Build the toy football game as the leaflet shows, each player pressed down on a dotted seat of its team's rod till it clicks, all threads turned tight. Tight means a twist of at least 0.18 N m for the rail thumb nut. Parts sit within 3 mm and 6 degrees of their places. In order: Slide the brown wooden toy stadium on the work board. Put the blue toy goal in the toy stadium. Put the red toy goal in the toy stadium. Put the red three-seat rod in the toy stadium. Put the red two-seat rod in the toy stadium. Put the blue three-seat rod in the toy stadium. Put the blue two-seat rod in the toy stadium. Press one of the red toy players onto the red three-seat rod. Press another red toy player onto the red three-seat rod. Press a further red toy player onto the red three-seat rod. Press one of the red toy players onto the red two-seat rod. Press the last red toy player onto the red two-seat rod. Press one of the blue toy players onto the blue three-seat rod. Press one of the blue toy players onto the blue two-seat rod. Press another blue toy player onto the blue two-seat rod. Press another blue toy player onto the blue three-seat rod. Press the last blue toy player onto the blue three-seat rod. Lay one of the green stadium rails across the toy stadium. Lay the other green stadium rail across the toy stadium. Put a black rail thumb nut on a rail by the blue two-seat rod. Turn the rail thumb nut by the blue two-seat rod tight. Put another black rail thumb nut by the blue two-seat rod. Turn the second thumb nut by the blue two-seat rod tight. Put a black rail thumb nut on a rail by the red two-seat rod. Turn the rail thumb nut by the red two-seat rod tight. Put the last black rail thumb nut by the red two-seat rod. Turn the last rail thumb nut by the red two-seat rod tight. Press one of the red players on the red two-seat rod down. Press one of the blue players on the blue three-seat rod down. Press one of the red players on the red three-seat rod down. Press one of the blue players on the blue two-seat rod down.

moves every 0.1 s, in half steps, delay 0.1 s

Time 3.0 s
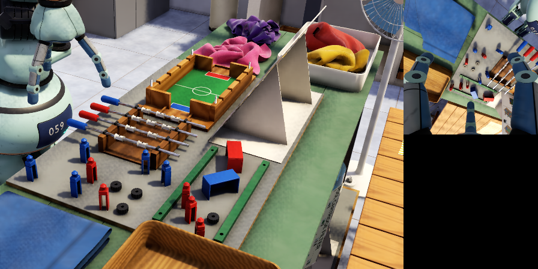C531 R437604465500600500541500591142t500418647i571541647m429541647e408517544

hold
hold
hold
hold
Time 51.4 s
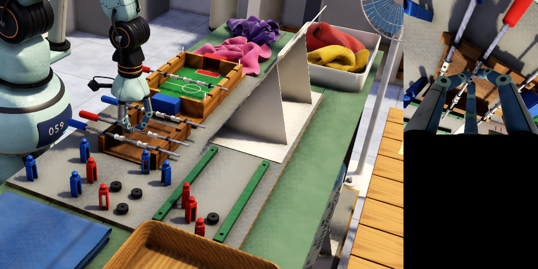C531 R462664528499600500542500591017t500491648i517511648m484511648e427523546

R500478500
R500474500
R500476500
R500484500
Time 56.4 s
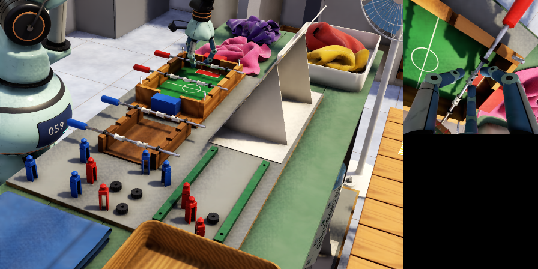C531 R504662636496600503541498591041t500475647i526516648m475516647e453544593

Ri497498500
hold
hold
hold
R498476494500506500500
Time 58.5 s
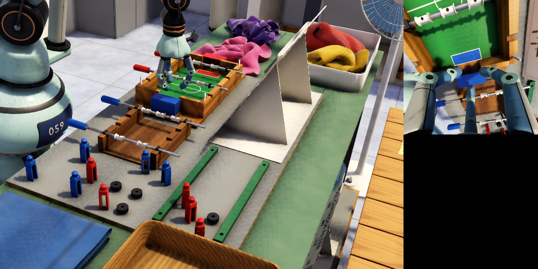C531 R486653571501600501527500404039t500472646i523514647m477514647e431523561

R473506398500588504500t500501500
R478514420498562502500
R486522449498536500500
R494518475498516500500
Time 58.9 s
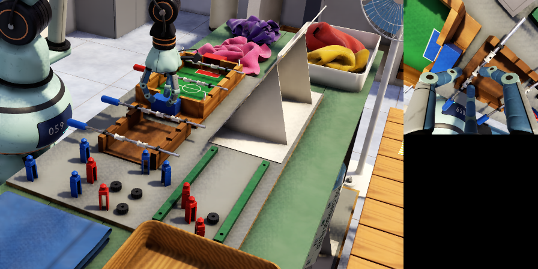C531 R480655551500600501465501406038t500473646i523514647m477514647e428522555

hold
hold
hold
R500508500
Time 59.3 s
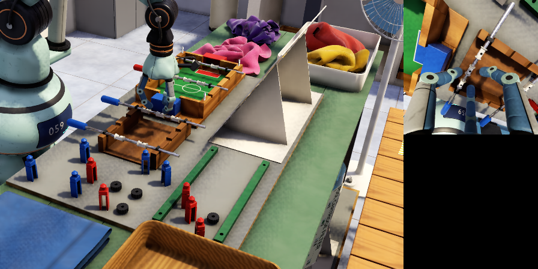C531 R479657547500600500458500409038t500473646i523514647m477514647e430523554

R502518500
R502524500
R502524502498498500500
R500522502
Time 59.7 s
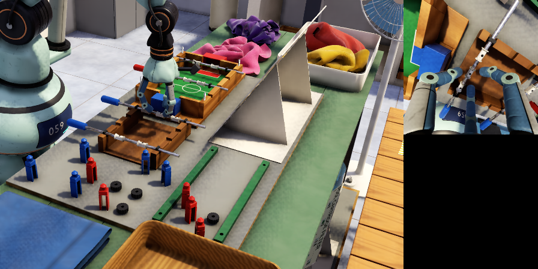C531 R480660548500600500459500409038t500473646i523514647m477514647e432524553

R500516502500500500500
R502508500
hold
hold
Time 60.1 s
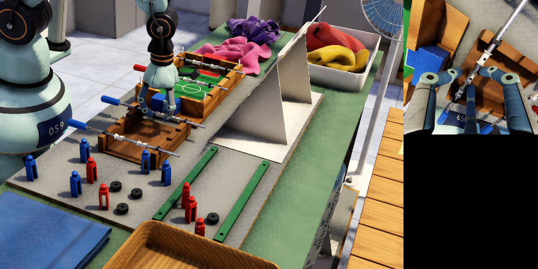C531 R480664548500600500459500409038t500473646i523514647m477514647e435526553

hold
Rt500506502i495497501m505497501
hold
Rt500506502i495496500
Rt500508500i493495499m506496500
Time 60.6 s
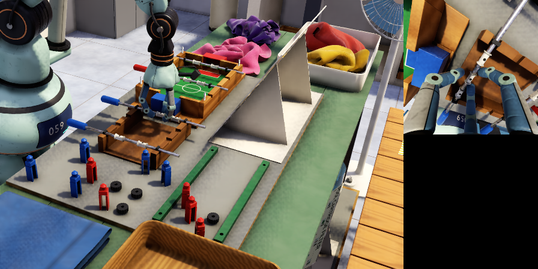C531 R480664548500600500459500409029t500478648i520512648m480512648e435526553

Rt500510499m506496499
Rt500511498i493496498m507496499
R500502500t500509497i491495496m508495497
Rt500510496i490494495m510495496
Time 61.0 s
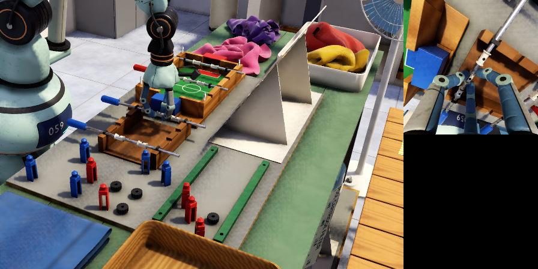C531 R480664548500600500459500409018t500488648i517510648m483510648e435526553

Rt500514493i490494495m511494495
Rt500515492i490494495
Rt500516492
hold
hold
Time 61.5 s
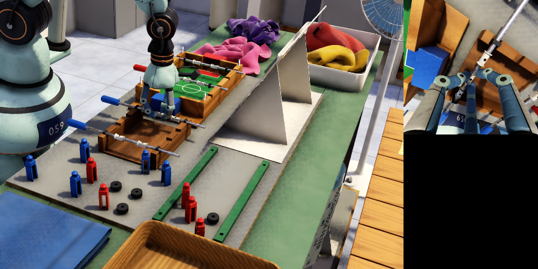C531 R480664548500600500459500409017t500491647i516511648m483511648e435526553

hold
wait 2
R498488500
R498478500
R500474500
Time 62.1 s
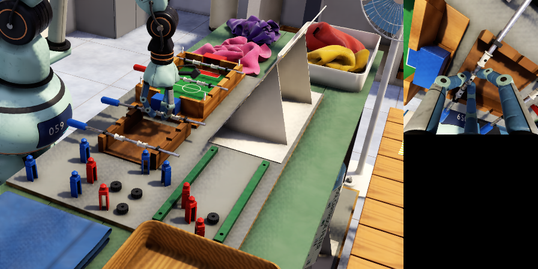C531 R480662548500600500459500409017t500491647i516511648m483512649e435526553

R502476500
R500486500
hold
hold
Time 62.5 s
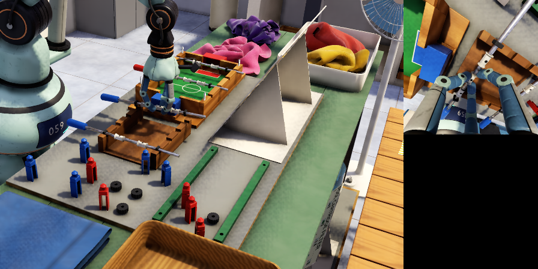C531 R480658548500600500459500409017t500492647i516512648m483512649e431524554

hold
R503476508500484502500
R507456519500468502500
R512454535500452502500
R519462549498442502500
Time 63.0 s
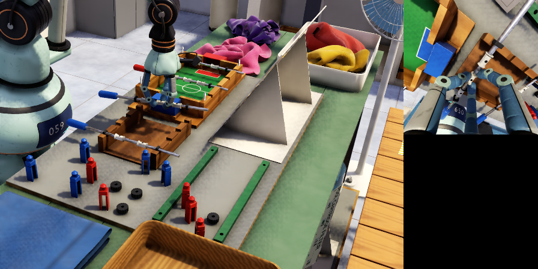C531 R480654550499600499470499405017t500492647i516512648m483512649e428522555

R520472556498436502500
R520480556498434502500
R518488551500436502500
R516492551500436502500
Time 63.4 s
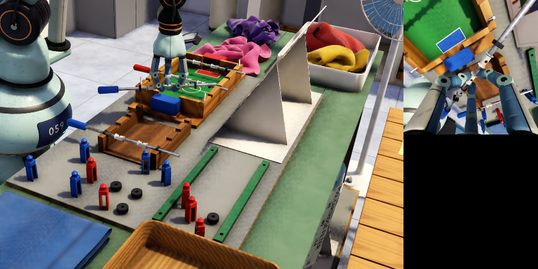C531 R484647561499600497517497401017t500492647i516512648m483512649e426521559

R517494549498436502500
R517494547498434502500
R517496545498434500500
R515498545498434500500
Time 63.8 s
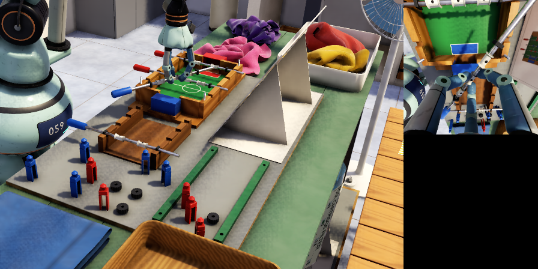C531 R488646572500600495561496421017t500492647i516512648m483512649e428521562

R515498545498436500500
R515500545498436500500
R515500545498436500500
R517500545498436498500
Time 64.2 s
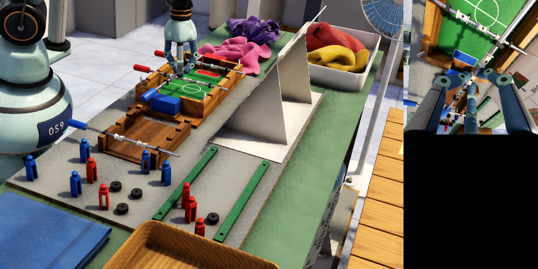C531 R491646581503600494591495459017t500492647i516512648m483512649e430523565

R517500545498434498500
R515502545500436498500
R515502545500436498500
R515502545498436498500
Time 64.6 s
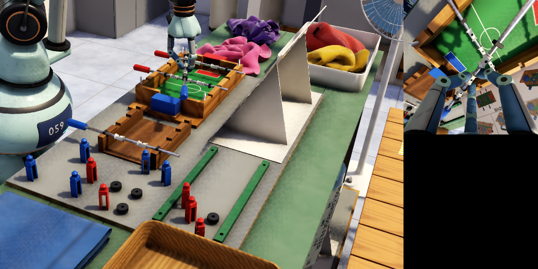C531 R495646591507600495600494507017t500492647i516512648m483512649e432524569

R517504549498434498500
R518506551500434498500
R518508553500436496500
R520514556500434496500
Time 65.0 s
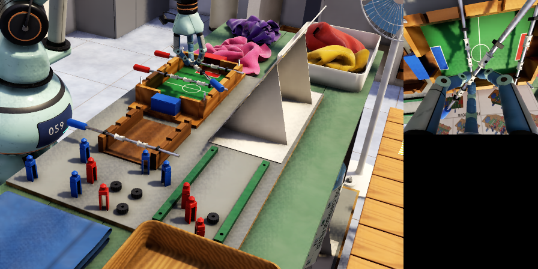C531 R499647602510600498584493553017t500492647i516512648m483512649e435526573

R520522556500436498500
R518532553502444498500
R513540537502458498500
R507542519502472498500
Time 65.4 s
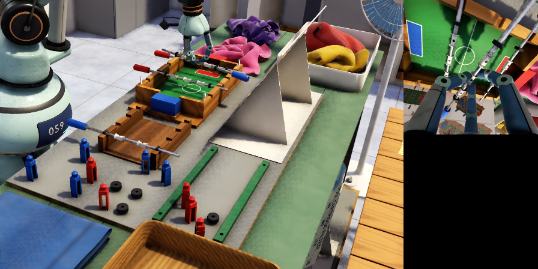C531 R503653615511599504548491588017t500492647i516512648m483512649e443532580

R502526506500488498500
hold
hold
hold
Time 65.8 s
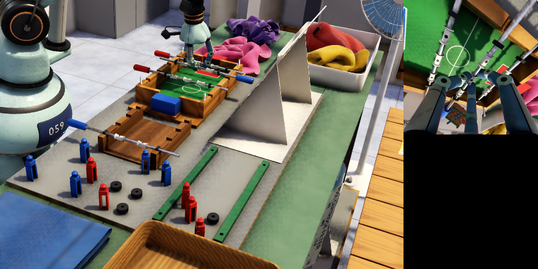C531 R504658617511599505540491591017t500492647i516512648m483512649e445533581

R500502498498500498500
R502506498496500496500
R500512500
R500516502
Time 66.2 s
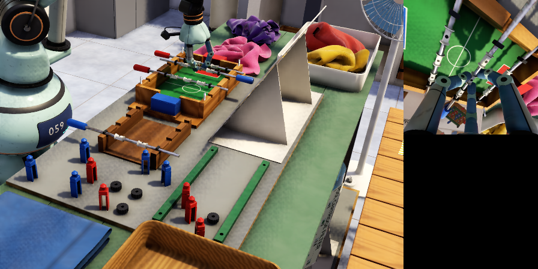C531 R504658616512599504540491591017t500492647i516512648m483512649e445533581

R500518500
R500516498
hold
R500502500
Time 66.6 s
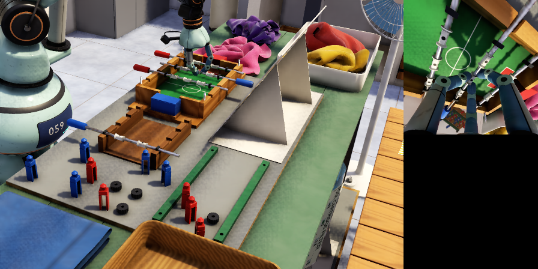C531 R504662616513599504540492591017t500492647i516512648m483512649e447535582

hold
hold
Rt500501499i492493496m508493496
Rt500501500i497498499m503498499
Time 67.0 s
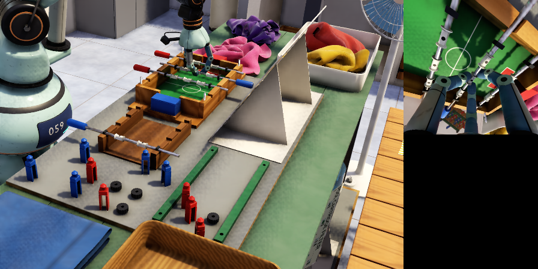C531 R504662616513599504540491591017t500492646i516512648m483512649e447535582

Rt500499500i501501500m499501500
Rt500498499i503502500m497502500
R500502500t500496499i505503500m496503500
Rt500481499i512505499m489505498
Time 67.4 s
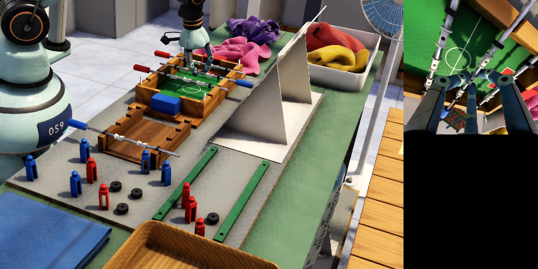C531 R504662616513599504540491591021t500490647i518513648m481514649e447535582

Rt500483500i508503499m493502498
Rt500489500i502499499m498499498
Rt500501500i496496499m505496499
R498484496500502500500m505496500
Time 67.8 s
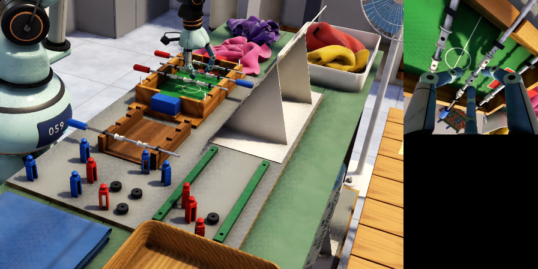C531 R504662617513599504540492591042t500473646i525516647m475515647e447535582

R497466492500506500500t500501500i498499499m501498499
R489464479500514502500t500506498i492495497m507495497
R481474463500524502500t500511496i486492494m513492494
R470482438500542502500t500500501i500500501m500500501
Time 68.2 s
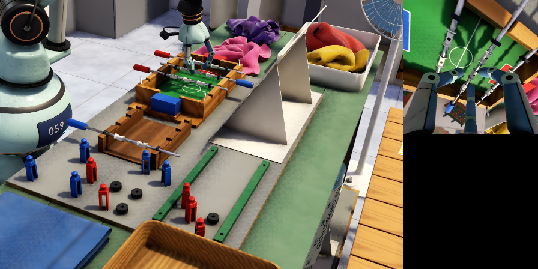C531 R503657614513599503545492589032t500477646i521513646m479512646e443532580

R460486415500562502500t500495502i504502503
R453490398500580504500
R448494388500596506500m497502501
R449498392502604504500
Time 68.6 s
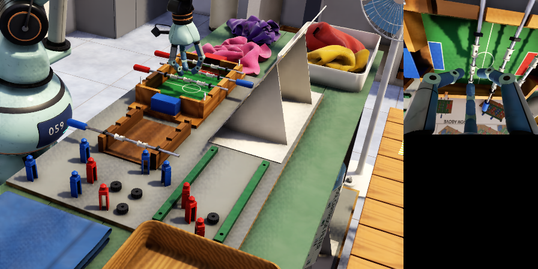C531 R495654597511599498579492561030t500477646i519511646m480511646e436526572

R451500396502606504500
R453500400502606504500
R455500403502606504500
R457500405502606502500
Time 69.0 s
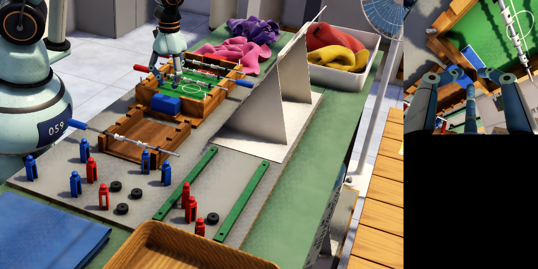C531 R484653574505600494599494488032t500476646i520512647m479512647e429522563

R457500403504606502500
R455500401504606502500
R453502398502604500500
R449502392502604500500
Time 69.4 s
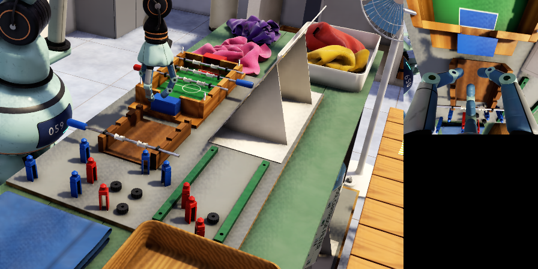C531 R474653553499600496561498421032t500476646i520512647m479512647e423520557

R448502388502602498500
R446504388500594498500
R448506390500582498500
R458512411500560500500
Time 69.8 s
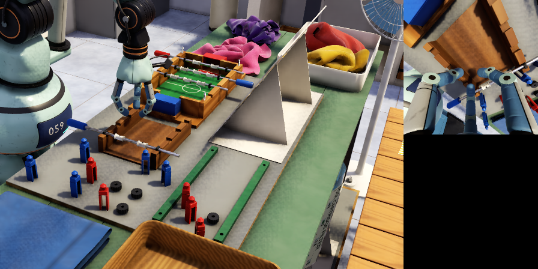C531 R461654527499600500482500402032t500476646i520512647m479512647e418519549

R472520438498536500500
R486518469498516500500
hold
R500500498
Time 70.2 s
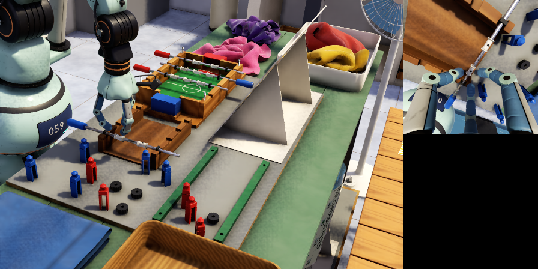C531 R456657516500600501458501409032t500476646i520512647m479512647e420521545

hold
hold
hold
R500510500
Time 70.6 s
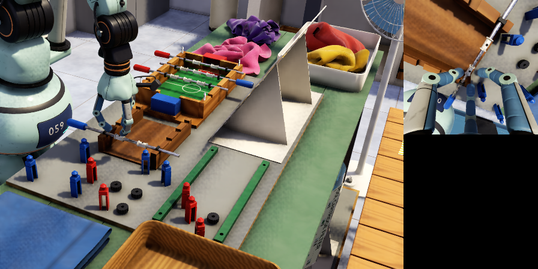C531 R456657515500600501459500409032t500476646i520512647m479512647e420521545

R500518502498500500500
R502524502
R502524500
R502522500
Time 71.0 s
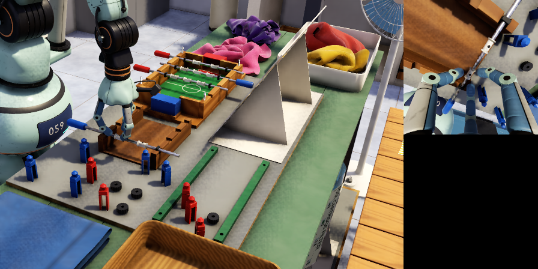C531 R456661516500600500459500409032t500476646i520512647m479512647e423522544

R500516502
R500510502
hold
hold
